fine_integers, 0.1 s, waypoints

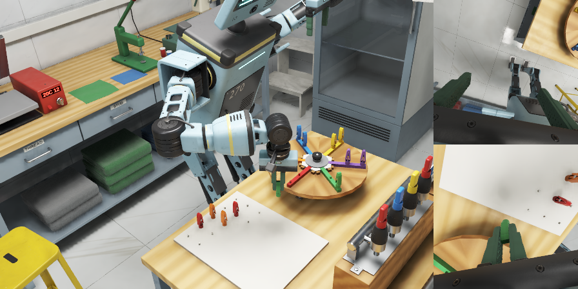R 476 -354 132, -1 0 -100, -87 -50 1, 12. L 276 256 400, 0 0 -100, 0 -100 0, 110. Base. Camera 1044 -1263 1023, -55 62 -56, 78 61 -8
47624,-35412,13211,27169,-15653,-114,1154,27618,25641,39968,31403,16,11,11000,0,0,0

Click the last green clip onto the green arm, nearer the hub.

49242,-32568,14092,27869,-14474,-107,0,27650,25659,39955,31399,23,10,11000,-48,66,1
